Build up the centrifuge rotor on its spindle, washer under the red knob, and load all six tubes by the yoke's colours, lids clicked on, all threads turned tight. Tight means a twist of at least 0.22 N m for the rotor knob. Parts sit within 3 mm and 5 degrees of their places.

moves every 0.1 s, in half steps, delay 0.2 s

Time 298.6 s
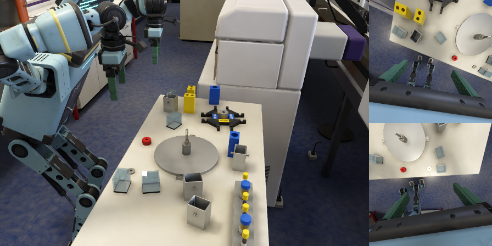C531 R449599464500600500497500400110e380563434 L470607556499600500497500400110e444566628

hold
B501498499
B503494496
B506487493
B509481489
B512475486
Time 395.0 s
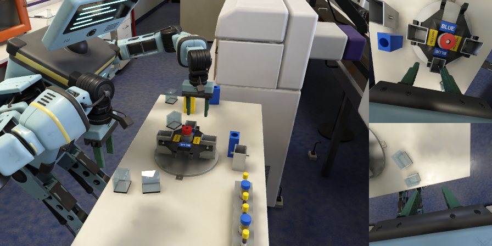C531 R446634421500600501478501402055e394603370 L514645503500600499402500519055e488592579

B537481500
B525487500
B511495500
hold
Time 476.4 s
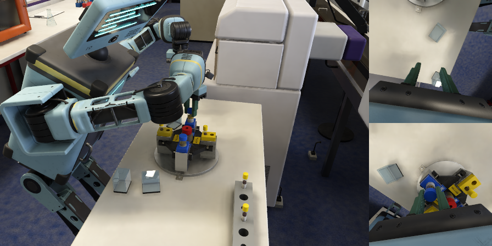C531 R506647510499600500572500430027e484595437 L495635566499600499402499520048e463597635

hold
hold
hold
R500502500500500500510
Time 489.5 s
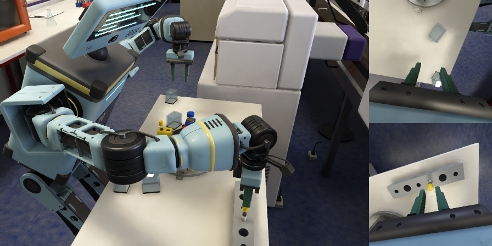C531 R541653401500600500474500404025e466601385 L495635566499600499402499520048e463597635

R499534498
R500526500
R498514501
R498506501
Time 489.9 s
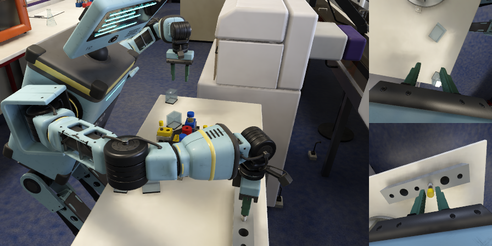C531 R541661401499600501474500404025e467605385 L495635566499600499402499520048e463597635

R500500500
R500500500500500500486
hold
hold
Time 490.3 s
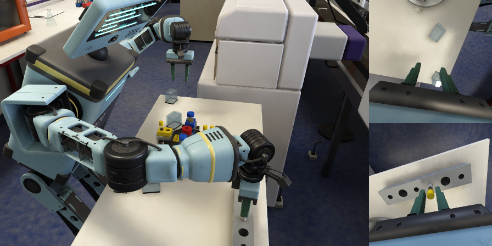C531 R541662401499600501474500404025e467606384 L495635566499600499402499520048e463597635

hold
hold
R500500500500500500495
R500500500500500500504
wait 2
R502478499
R502454499
R500424500e501462506
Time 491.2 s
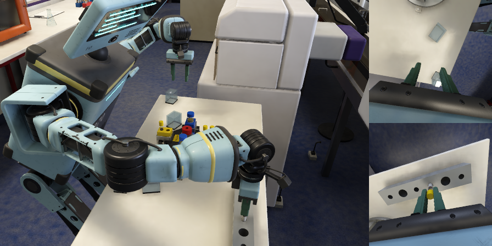C531 R541662401499600501474500404015e467606384 L495635566499600499402499520048e463597635

R498408504e501452509
R486404524e496450505
R472418547
R457440569
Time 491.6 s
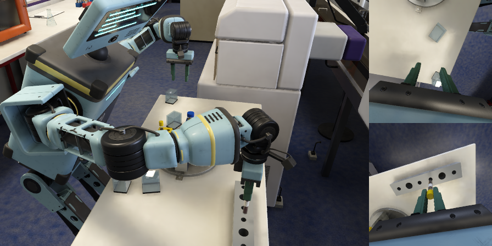C531 R541645402499600501474501404015e467599385 L495635566499600499402499520048e463597635

R446464587
R440476592
R440478595e494478501
R441480594
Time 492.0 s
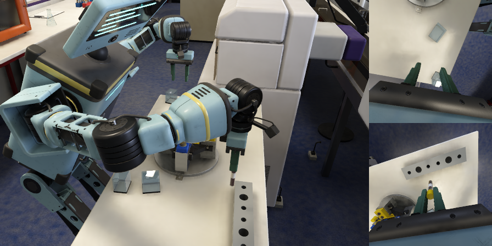C531 R531633418499600500474500403015e464592384 L495635566499600499402499520048e463597635

R441482597
R441482597
R441480594
R441478594e516472535
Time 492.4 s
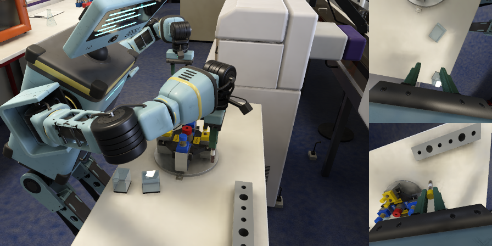C531 R520629436499600500474500403015e464588386 L495635566499600499402499520048e463597635

R441478594e515470538
R441480594e517468546
R441480594
R443480593
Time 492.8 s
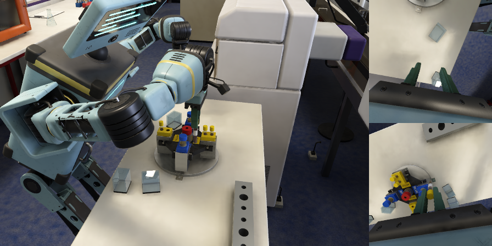C531 R506624459499600500474500403015e467583393 L495635566499600499402499520048e463597635

R441484594
R441496594
R444512590
R455542570
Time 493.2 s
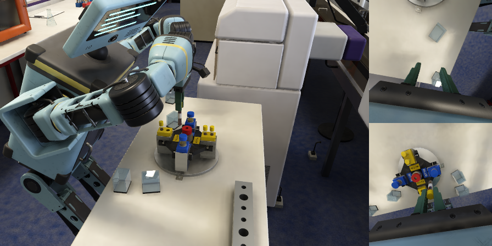C531 R494621479499600500474500403015e471577405 L495635566499600500402499520048e463597635

R468562549e517512537
R484560523
R495540507
R500520500
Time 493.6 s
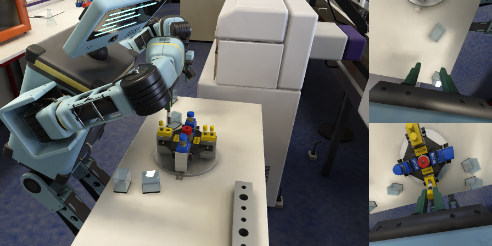C531 R485630493499600500474500403015e475576416 L495635566499600499402499520048e463597635

hold
R500500500
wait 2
R498508501499500498500
R495516503
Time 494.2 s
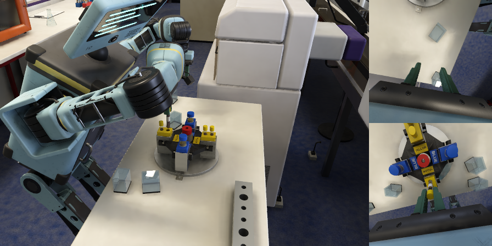C531 R485634493499600500474500403015e476579417 L495635566499600499402499520048e463597635

R495520503
R498520501
R500530500
R502544499
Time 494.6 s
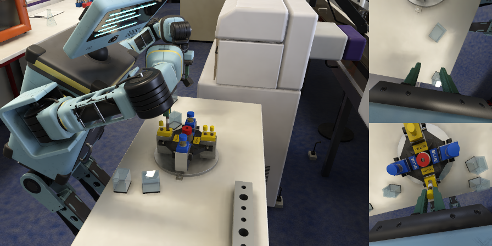C531 R484637494500600500474500403015e477579417 L495635566499600499402499520048e463597635

R502550499502500499500
R500548500
R500536500
R501520502
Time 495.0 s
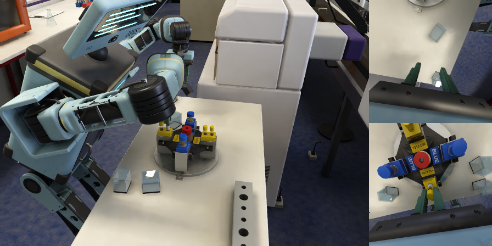C531 R484645493500600500474500403015e479584417 L495635566499600499402499520048e463597635

R500510500
hold
hold
R500502500500500500510
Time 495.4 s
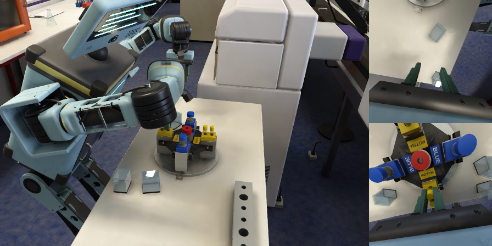C531 R484650494500600500474500404015e480587417 L495635566499600499402499520048e463597635

hold
hold
hold
hold
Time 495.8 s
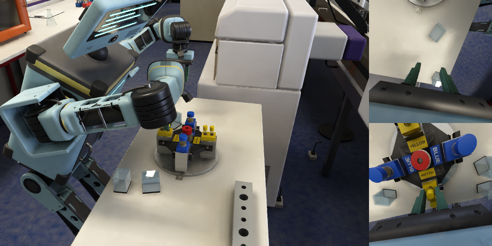C531 R484650494500600501474501404025e480587417 L495635566499600499402499520048e463597635

hold
R500488500e497488502
R500474500e494480501
R500460500e491474501
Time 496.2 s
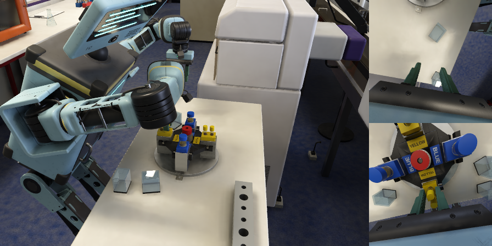C531 R484650494500600501474501404025e480587417 L495635566499600499402499520048e463597635

R500456500e491476501
R502462499e493482500
R500476500
R500488500
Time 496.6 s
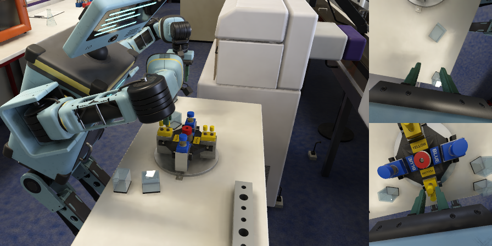C531 R484643494500600501474501403025e478582417 L495635566499600499402499520048e463597635

hold
hold
R500500500
hold
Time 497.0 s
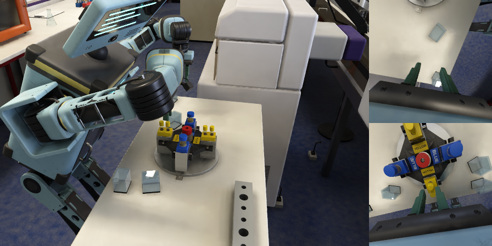C531 R484640494500600501474501404025e477580417 L495635566499600499402499520048e463597635

B497496500
B491490500
B485482500
B480475499
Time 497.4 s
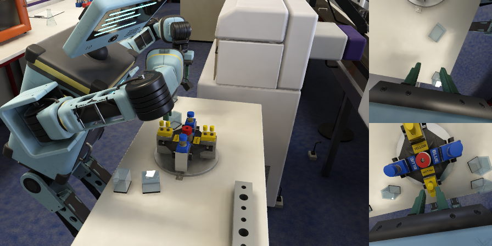C531 R484640493500600501474501404025e477580416 L494635566499600499402499520048e462597635

B477470499
B475468499
B475468500
B477471500
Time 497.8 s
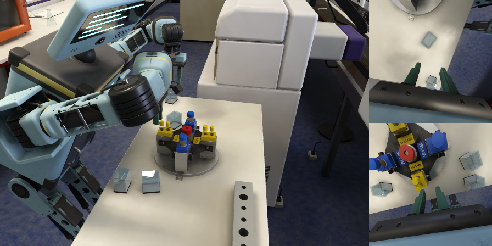C531 R476640487500600501474501404025e467580408 L486635559499600499402499521048e453597626

B481475500
B486482500
R503500501498500501500 B492490500
hold
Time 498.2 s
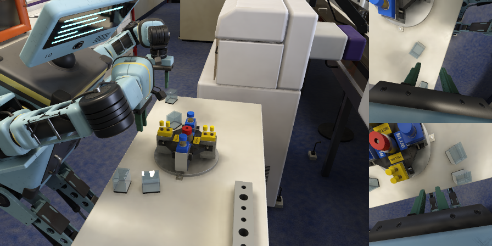C531 R463639475500600501474501404025e455580398 L473634548499600500402499521048e441597616

hold
hold
hold
R499500498
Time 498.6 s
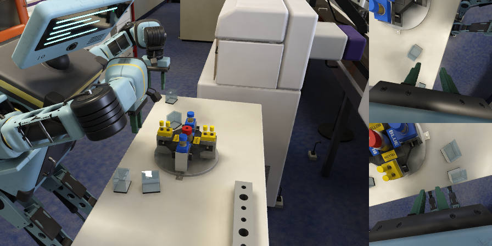C531 R460639472500600500474500404025e453580396 L470635545499600499402499521048e438597614

hold
hold
L505506516500502500507
L507512535500504500500
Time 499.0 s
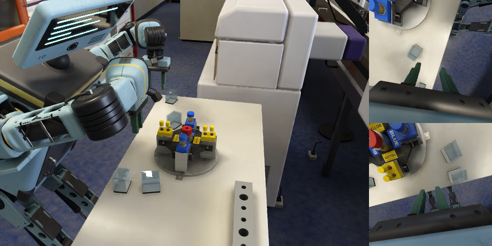C531 R460639472500600500474500404025e453580396 L470635545499600499402499521048e438597614

L511522558500506500500
L517528576500508500500
L518532587500510500500
L520532590502510499500
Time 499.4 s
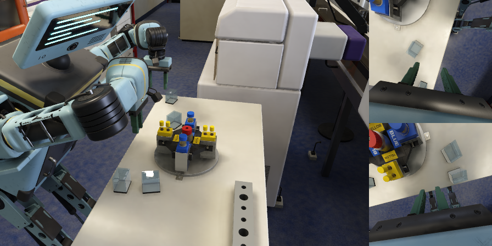C531 R460639472500600500474500404025e453580396 L472637552499600499403499523055e433601617

L520534593502510499500
L520534593502512499500
L520534593503512501500
L522532594501510502500
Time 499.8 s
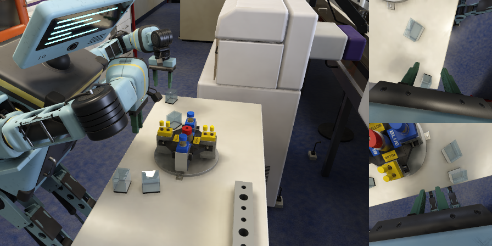C531 R460639472500600500474500404025e453580396 L476643568499600499404500529055e421611621

L521532592500510500500
L520534590502510499500
L517536580502510499500
L515536565502508499500e488510500
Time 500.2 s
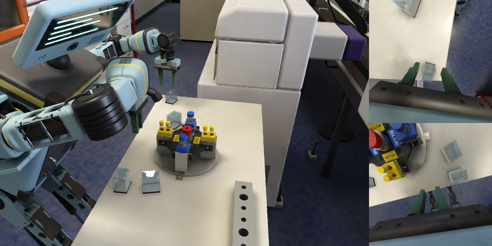C531 R460639472500600500474500404025e453580396 L481651591499600499407499538055e413615623

L510532541e493512500
L505526516502502499500
L502516503
hold
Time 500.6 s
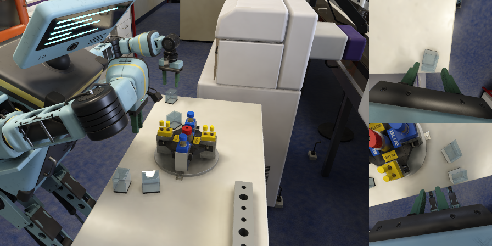C531 R460639472500600500474500404025e453580396 L484659605499600500410499543055e410617623

hold
hold
hold
L502512499497500499500
L503526498
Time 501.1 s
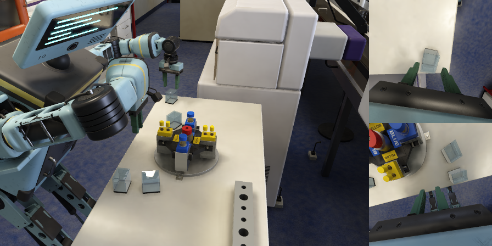C531 R460639472500600500474500404025e453580396 L484661605499600501410499543055e409617623

L503534498498498501500
L502536499
L500532500
L500526500
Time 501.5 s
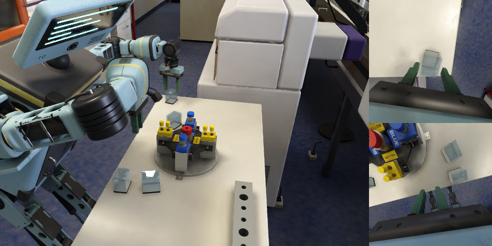C531 R460639472500600500474500404025e453580396 L484665605499600499410499543055e409617623

L500514500
hold
hold
L499500498500500500478
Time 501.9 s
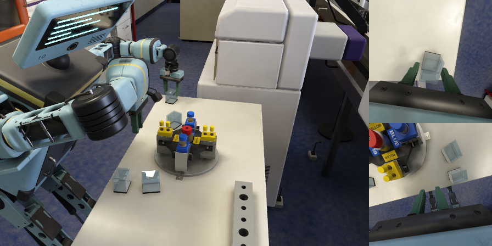C531 R460639472500600500474500404025e453580396 L484671605499600499410499543055e409617623

hold
L500500500
hold
hold
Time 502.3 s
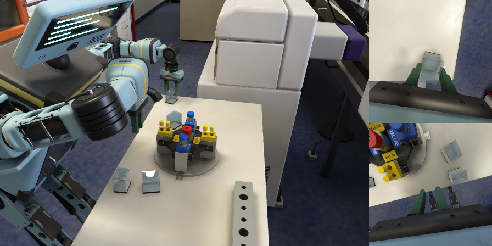C531 R460639472500600500474500404025e453580396 L484671605499600499410499543043e409617623

hold
L501480497
L502458492
L509440467500498500500
L514434441500496500500
L520440416500494500500
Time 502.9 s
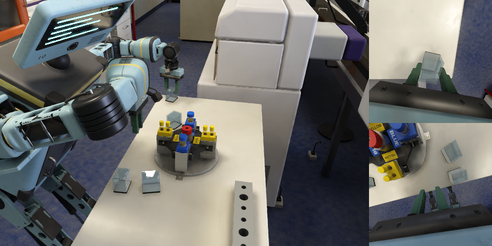C531 R460639472500600500474500404025e453580396 L485667604499600499410499543043e410616623

L523452405500492500500
L524460398500492500500
L525462397500494500500
L524462395500494500500
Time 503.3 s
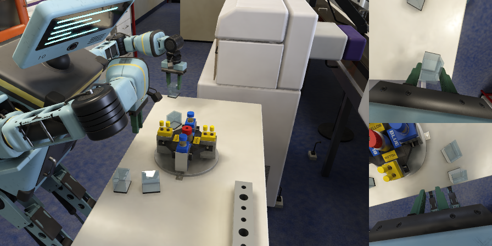C531 R460639472500600500474500404025e453580396 L488654588499600500408499539043e420612621

Re500502500 L523462396498492501500e574456468
L524462398498492501500
L525460400499492498500
L524462398499492498500
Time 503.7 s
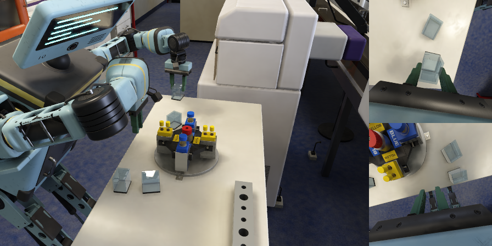C531 R460639472500600500474500404025e453580396 L493646566499600500406499534043e436604616

L526462397500492500500
L526462397500494500500
L524462398500494500500e564454428
L524462398497492499500e556454426
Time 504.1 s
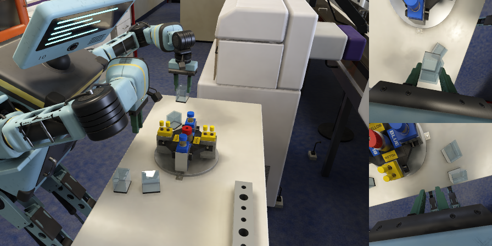C531 R460639472500600500474500404025e453580396 L498638544499600500404499528043e452594605

L524464398499492498500e553460420
L522478406500494500500e547468422
L519494417500494500500
L512512449
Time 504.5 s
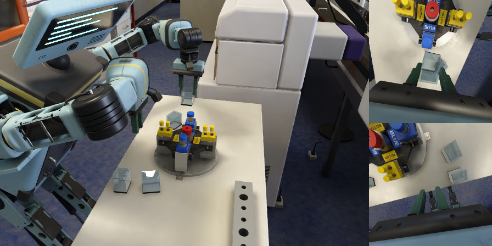C531 R460639472500600500474500404025e453580396 L503630522499600500403499523043e465585588

L505524481
L502520499
hold
hold
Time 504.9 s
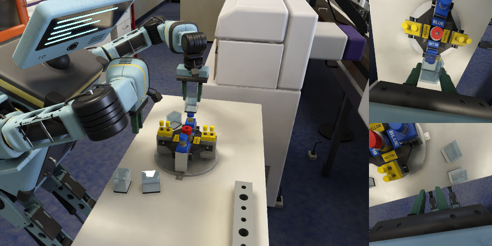C531 R460640472500600500474500404025e453580396 L506632510499600500402499520043e471583579

hold
hold
hold
hold
